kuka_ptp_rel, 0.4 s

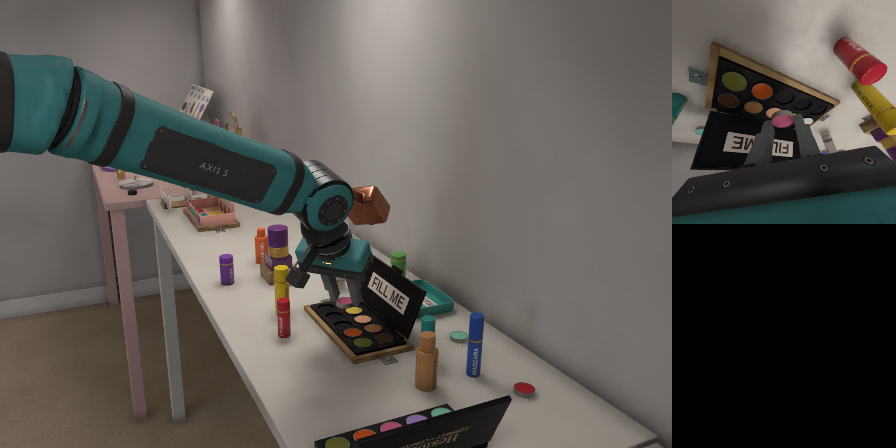R joints 2 1 113 17 41 -35, 732 26 72, 43 18 -88, -39 92 0, 29. Camera 79 -654 492, 65 70 -30, 73 -68 0

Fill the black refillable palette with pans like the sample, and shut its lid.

PTP_REL {A1 -0.17, A2 0.34, A3 0.61, A4 0.25, A5 -0.98, A6 -0.23}
GRIP(27.0)
